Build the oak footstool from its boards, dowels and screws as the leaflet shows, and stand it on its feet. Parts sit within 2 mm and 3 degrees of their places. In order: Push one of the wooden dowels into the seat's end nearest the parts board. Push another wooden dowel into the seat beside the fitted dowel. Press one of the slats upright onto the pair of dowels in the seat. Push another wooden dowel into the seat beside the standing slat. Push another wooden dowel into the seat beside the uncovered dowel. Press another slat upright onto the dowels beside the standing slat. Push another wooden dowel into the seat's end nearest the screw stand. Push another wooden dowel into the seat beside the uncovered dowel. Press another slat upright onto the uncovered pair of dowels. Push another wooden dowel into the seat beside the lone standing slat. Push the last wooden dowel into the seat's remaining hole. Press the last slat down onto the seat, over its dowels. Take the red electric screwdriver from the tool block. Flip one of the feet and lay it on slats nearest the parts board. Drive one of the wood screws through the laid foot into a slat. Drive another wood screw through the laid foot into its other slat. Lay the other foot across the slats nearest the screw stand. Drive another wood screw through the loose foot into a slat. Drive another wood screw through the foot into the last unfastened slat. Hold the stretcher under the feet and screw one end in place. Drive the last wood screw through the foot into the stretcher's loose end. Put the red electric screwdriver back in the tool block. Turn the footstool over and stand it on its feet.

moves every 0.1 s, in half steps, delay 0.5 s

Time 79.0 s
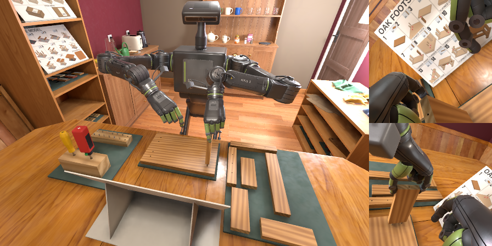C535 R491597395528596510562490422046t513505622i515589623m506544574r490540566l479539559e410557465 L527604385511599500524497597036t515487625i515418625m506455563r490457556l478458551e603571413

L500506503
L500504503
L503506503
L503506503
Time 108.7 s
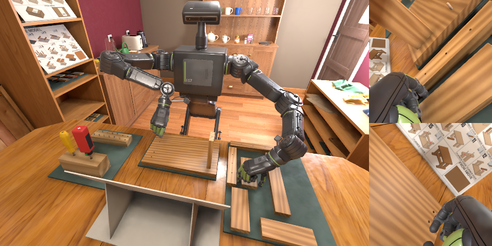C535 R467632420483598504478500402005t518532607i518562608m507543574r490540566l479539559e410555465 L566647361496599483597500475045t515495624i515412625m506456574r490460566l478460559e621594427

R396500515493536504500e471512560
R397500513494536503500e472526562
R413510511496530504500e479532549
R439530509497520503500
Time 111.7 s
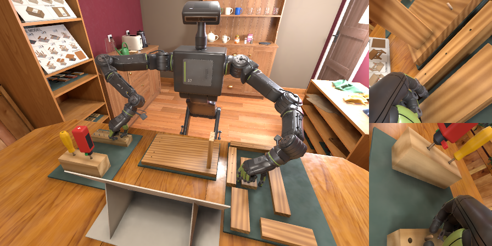C535 R415643427480598505426488433001t518535607i518558609m507543574r490540566l479539559e394566492 L566647361496599483597500475040t515491624i515416625m506456574r490460566l478460559e621594427

Rm500500497r500500497l500500497 Lt500495500m500500497r500500497
Rt500503499 Lt500494500m500500497r500500497l500500498
R501486501i500498499m500500497r500500497l501501497 L502490504i500506500m500500497r500500497l500500498
R501472501m500500497r500500497 L503480506m500500497r500500497l500500498
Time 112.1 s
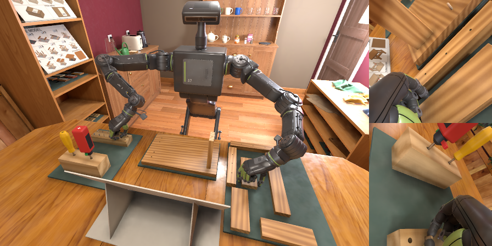C535 R415643427480598505426488433000t518535607i519554608m507543574r490540566l479539559e394566492 L566647361496599483597500475037t515489624i515417625m506456574r490460566l479460559e621594427

R500458503m500500497l500501498 L503468508t501494500m500500497r500499498l500499498
R504450501499498501500m500500497r500501498e499480510 L502458513
R534456499500488500500r500501498e504478493 L503444517500498500500
R568466495500478500500e510482471 L506434522500496500500r500499499
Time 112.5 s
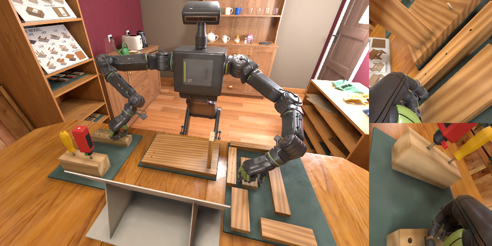C535 R415642427480598505426488433000t517536606i519553607m507543571r490540563l479539556e394565492 L566646361496599483597500475037t515490624i515418625m506456570r490460562l479460556e621594428

R589480493500470500500e515484454 L508426527500494500500
R600492492500466500500e521488443 L508424532500490500500
R600498492500466500500 L508422535500486500500
R602500494500466500500 L507424539499480499500
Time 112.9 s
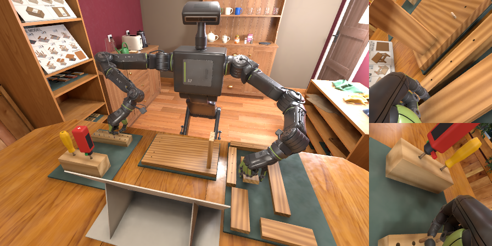C535 R418633426479598504429488431000t517536606i519553607m507544567r490541560l478540554e394562493 L567638364496598483597500476037t515490624i515418625m506456567r490459560l478459554e624591429

R602498494500466500500e540500431 L507424537499474499500
R602498494500464500500e544496432 L505428532499470499500
R600500492500466500500e546496433 L501438528499468499500
R599500491500466497500e549498439 L497446524497466500500
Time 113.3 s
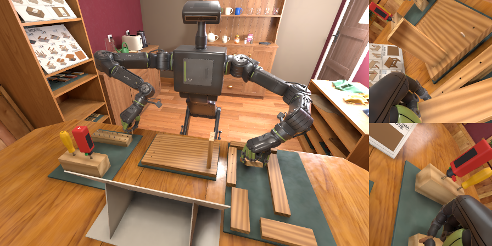C535 R439631424479598499448488416000t517536606i519553607m507544567r490541559l478540554e399559481 L569622370498598482599499483037t516490624i515418625m506456567r490459559l478459554e632584434

R600498492500464497500e550496443 L495458520497466500500
R600498492500464500500e556500443 L492470517499464499500
R599498491500466500500e558502447 L489480517497464497500t499494500
R599500491499466499500e562500451 L486486517497464497500
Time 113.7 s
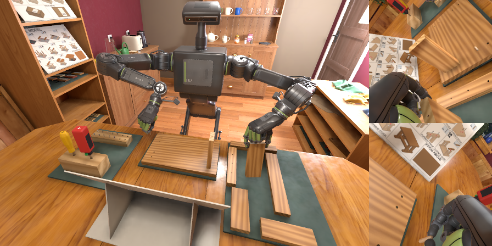C535 R461631422479598494471488405000t517536606i519553607m507544567r490541559l478540554e408559466 L570607377503598481600498505037t516489624i514418625m506456567r490459559l478459554e638579439

R597500493499466499500 L485490519497464497500
R600496492500464497500 L484490518497464497500
R600498492500464497500e561504467 L484492518499464499500
R599498491499466499500e563498468 L484492518497464500500
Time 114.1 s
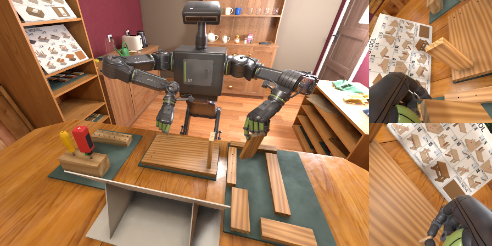C535 R484631419481598489498488401000t517536606i519553607m507544567r490541559l478540554e421559453 L569601380509598480595498532037t516490625i515418625m506456567r490459559l478459554e641575443

R597498493499466499500e564500472 L485494519496464499500
R597500493499466499500e563502477 L484492518497464497500
R589512493500468497500 L484492518497464497500e475496471
R572526493501474499500 L484494518497464497500
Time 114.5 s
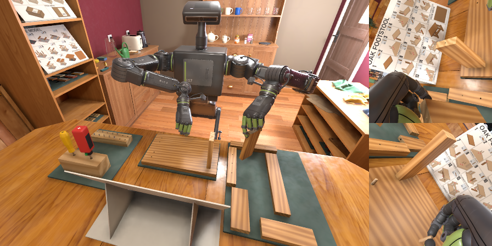C535 R507631417486598485524488404000t517536606i519553607m507544567r490541559l478540554e435559445 L566599384516597482583497556037t515490625i515418625m506456567r490459559l478459554e640575442

R545538496499484499500t501503499i500498500 L484490518497464497500
R518544501499492499500 L485494516497464497500
R503528503 L485492516496466499500
L485492516497468497500
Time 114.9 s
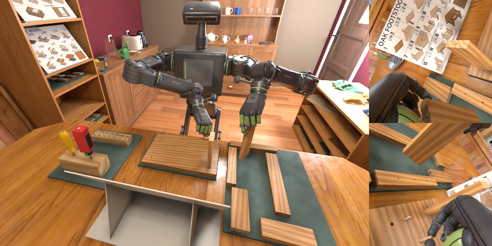C535 R528632415490598482547488412000t517536606i519553607m507544567r490541559l478540554e449560439 L564599387521597485564498576037t515490625i515418625m506456567r490459559l478459554e637575437

Ri501497499 L489492515499474499500
L490494510499478499500e475486480
L495496509500484497500e485480486
R499500501 L495496506499490499500e491486492
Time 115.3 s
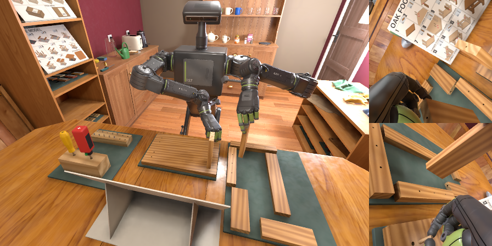C535 R535640414491598481554488417000t518536606i519553608m507544567r490541559l478540554e454566438 L561597390525596489542499591037t515490625i515418625m506456567r490459559l478459554e630574430

Le497494497
hold
hold
hold
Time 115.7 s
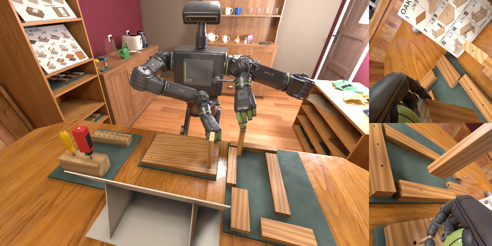C535 R535640414492598481554488417000t518536606i519553608m507544567r490541559l478540554e453566438 L559597393528596493526500597037t515490625i515418625m506456567r490459559l478459554e625572425

hold
R497496503
R496496502
hold
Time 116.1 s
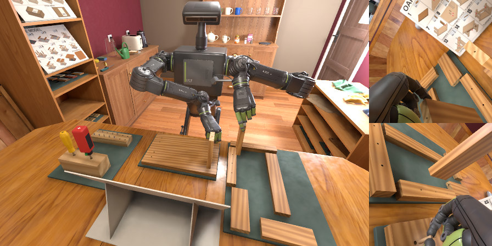C535 R535641414492598481554488417000t518536606i520553608m507544567r490541559l478540554e453567438 L559597393528596493524500597037t515490625i515418625m506456567r490459559l478459554e624571425

hold
Ri500496498m500501499
hold
R499500504500500497500t501503499r500501499l500500499
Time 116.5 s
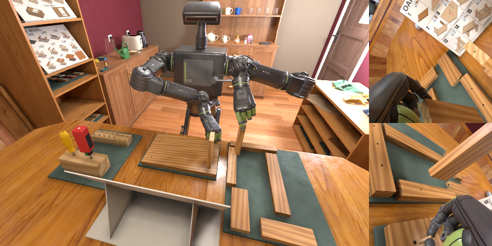C535 R534640414492598481554488417000t518536606i520553608m507544567r490541559l478540554e453567438 L559597393528596493524500597037t515490625i515418625m506456567r490459559l478459554e624571425

R500500508501500493500t501504499m500500499
R500502508501500490500i501496498r500501499
R502502507501500490500r500500499l501501499
R500502506
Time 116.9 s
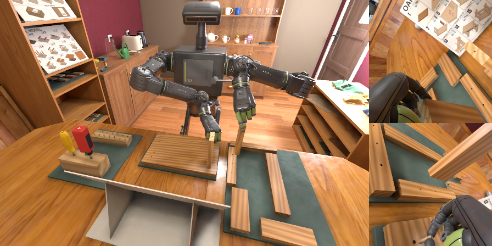C535 R534640414492598481554488416000t518536606i519553608m507544566r490541559l478540554e453567438 L559597393528596493524500597037t515490625i515418625m506456567r490459559l478459554e624571425

R499502501500500497500m500500499
R499504499
R497504497
R497504500
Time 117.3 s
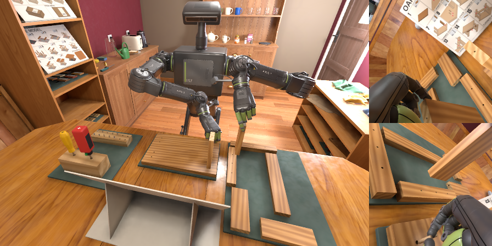C535 R535641415498598482553486416000t518536606i519553608m507544565r490542558l478541553e450569438 L559597393528596493524500597037t515490625i515418625m506456567r490459559l478459554e624571425

R499504501
R500502503
hold
hold
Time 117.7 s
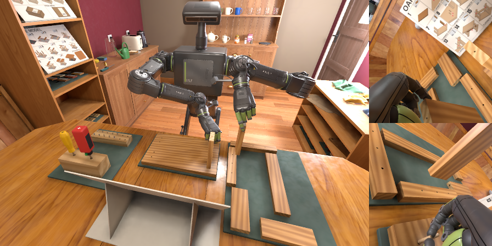C535 R535642414499598482553485416000t518536606i519553608m507544564r490542558l479541552e450570438 L559597393528596493524500597037t515490625i515418625m506456567r490459559l478459554e624571425

hold
R497502503t501506497i501494496r500501499
Rm500501499l500500499
R497506503
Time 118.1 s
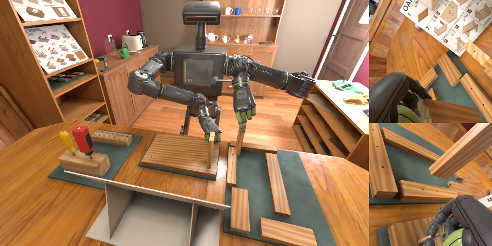C535 R535643414499598482553485416000t518536606i519552608m507544564r490542558l479541552e450571438 L559597393528596493524500597037t515490625i515418625m506456567r490459559l478459554e624571425

R499508504r499500499
hold
Rm500500499
hold
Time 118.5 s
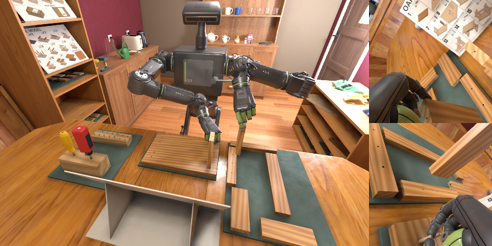C535 R535643414499598482553485416000t518537606i519552608m507545564r490543557l479541552e450571439 L559597393528596493524500597037t515490625i515418625m506456567r490459559l478459554e624571425

R499498501t500505498i501495498
hold
hold
R499494501t500506497
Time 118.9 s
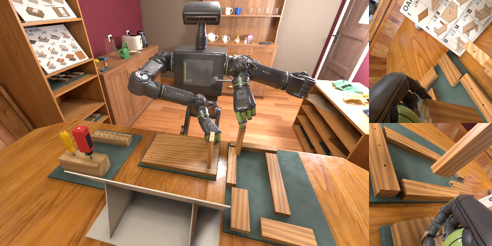C535 R535644415499598482553485416000t519539605i520550606m507545563r490543556l478541551e450572438 L559597393528596493524500597037t515490625i515418625m506456567r490459559l478459554e624571425

R500476503503498497500t500505498i500497498m500499501e494476500
R500460503507498493500t499499500i498503500m499499505r500499504l500499501
R503468503516496485500t499494501i498510501m499498508r501497505l501498506
R504486504523492478500t500492502i498512501m500500506r500499505l500499505
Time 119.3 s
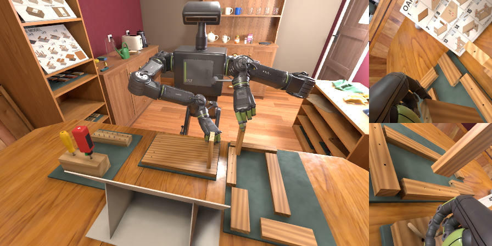C535 R535645415499598482553485416000t519539605i521549607m507545563r489543556l478541551e450572438 L559597393528596493524500597037t515490625i515418625m506456567r490459559l478459554e624571425

R504494504526492475500t500494501i499509501m500500503r500500503l500499503
R504496504526492475500i499504500m500500505r500500502l500500502
R507496504526492475500r500500502
R507496504528492476500m500500503r500500502l501500502e485492505
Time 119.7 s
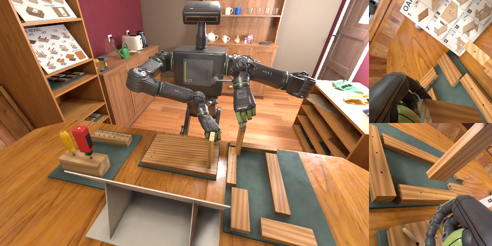C535 R536639415505599488554488416000t518537606i519553607m506544567r490541560l478540553e447568439 L559597393528596493524500597037t515490625i515418625m506456567r490459559l478459554e624571425

R506496505528492476500r500500502e492484503 Le500498500
R506498503525494477500r500500502l500500501e496484502 Le500498500
R504512501519496480500l500500501
R501526501514496485500e506516497
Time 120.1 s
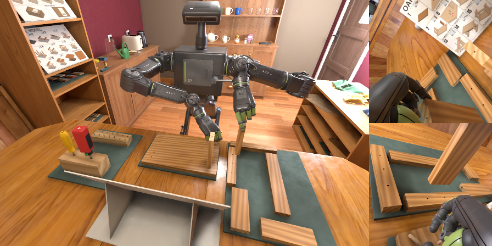C535 R538639416523597509557494418006t518531607i518562608m506543574r490541563l478539558e440570442 L559597393528596493524500597037t515490625i515418625m506456567r490459559l478459554e624571425

R500522503e500518500
R500506503e500510500
Re500502500
R499498504500500500500
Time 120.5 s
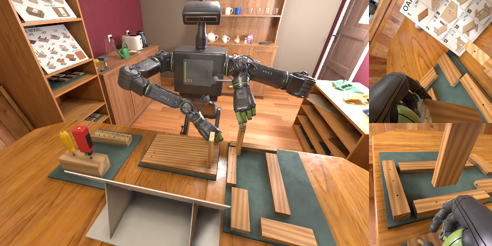C535 R540640417537589528561499420006t518531607i518562608m506543574r490541566l478539559e439567442 L559597393528596493524500597037t515490625i515418625m506456567r490459559l478459554e624571425

hold
R499498501
hold
hold
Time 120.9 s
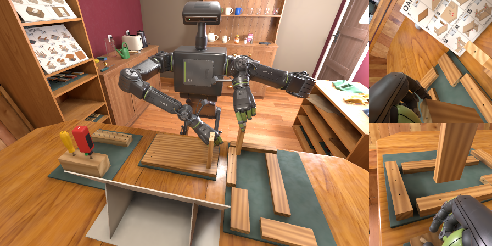C535 R540642418539587531562500421006t518531607i518562608m506543574r490541566l479539560e439570442 L559597393528596493524500597037t515490625i515418625m506456567r490459559l478459554e624571425

R497504503500496500500e500504500
R496508502500490500500e504508498
R496512499499490499500e504512498
R497514500499492499500e499520501
R497514503
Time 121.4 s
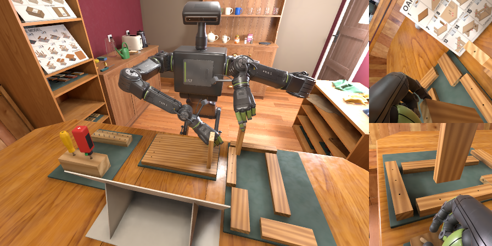C535 R540642417539587531562500421006t518531607i518562608m506543574r490541566l479539560e439570442 L559597393528596493524500597037t515490625i515418625m506456567r490459559l478459554e624571425

R496518504500498500500r500500501
R496520504
Rr500500503
hold
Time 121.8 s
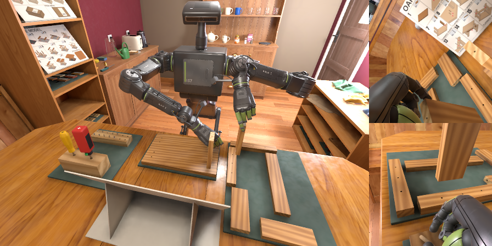C535 R540645417538587533566499425006t518531607i518562608m506543574r490541565l479539560e439572442 L559597393528596493524500597037t515490625i515418625m506456567r490459559l478459554e624571425

Rr500500504
R496514507
R495500506507500501500r500500504
R495484506r500501504
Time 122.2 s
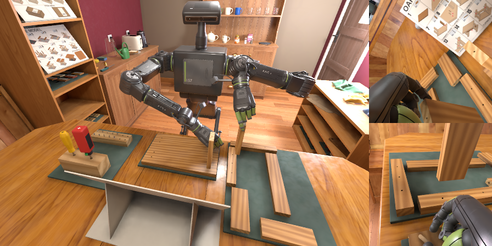C535 R540645417537587531568497426006t518531607i518562608m506543574r490540564l478539560e439573442 L559597393528596493524500597037t515490625i515418625m506456567r490459559l478459554e624571425

R497470503r500501503
R499464504r500501500
R500476506r500500498
hold
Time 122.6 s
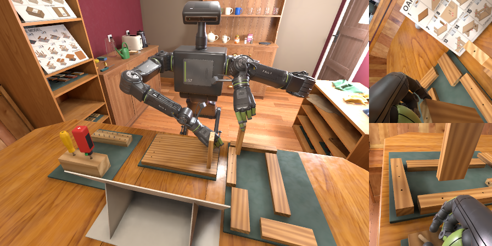C535 R540645417537588531568498426007t518531607i518562608m506543574r490539565l478539560e439572442 L559597393528596493524500597037t515490625i515418625m506456567r490459559l478459554e624571425

hold
R499498501
hold
R499496504495504506500e504486496
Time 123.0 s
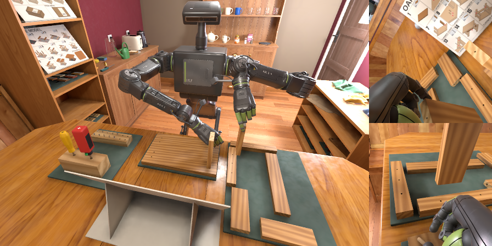C535 R539640417537587534568500426007t518531607i518562608m506543574r490540568l479539560e438570443 L559597393528596493524500597037t515490625i515418625m506456567r490459559l478459554e624571425

R500496506491506513500e511484494
R502496507488510519500
R500496506485512522500
R500494506482512522500
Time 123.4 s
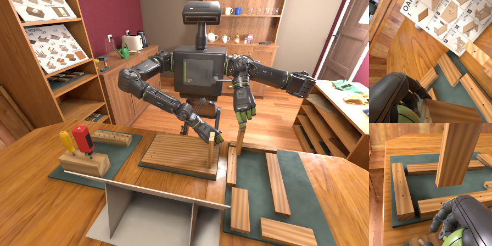C535 R539639417537587534568500426007t518531607i518562608m506543574r490540566l479539560e438570443 L559597393528596493524500597037t515490625i515418625m506456567r490459559l478459554e624571425

R502494504482512522500
R502496504482514522500
R500498503484514520500
R500512503488510516500
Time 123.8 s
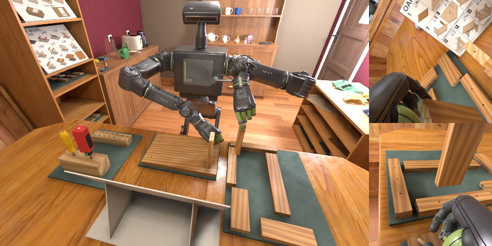C535 R539639417529592525563502422007t518531607i518562608m506543574r490540566l479539560e440566442 L559597393528596493524500597037t515490625i515418625m506456567r490459559l478459554e625571425

R500526503493504510500
R499520504497502506500
hold
hold
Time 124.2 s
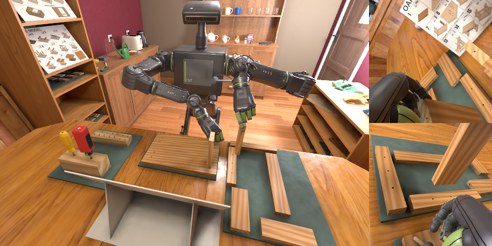C535 R539639417515598511555500416007t518531607i518562608m506543574r490540566l479539560e446566440 L559597393528596493524500597037t515490625i515418625m506456567r490459559l478459554e624571425

hold
R499512501e504506498
R499524501499502499500e503514500
R499524501
